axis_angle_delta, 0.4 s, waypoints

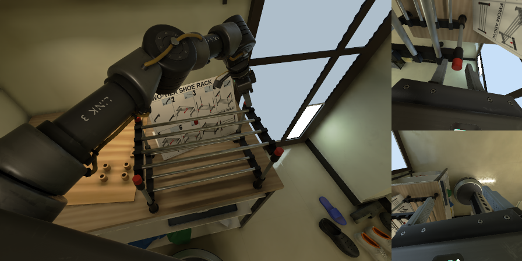R 383 -420 394, 0 0 -100, -84 -54 0, 110. L 698 -63 265, 10 -39 -91, 97 26 0, 40. Head 13 49. Camera 126 17 707, 64 14 -76, 22 -98 0

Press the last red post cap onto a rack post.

right position: 0.0 0.0 0.0; rotation: 0.00 -0.05 1.00 0.2
left position: -0.9 1.3 6.0; rotation: 0.14 0.91 0.39 0.1
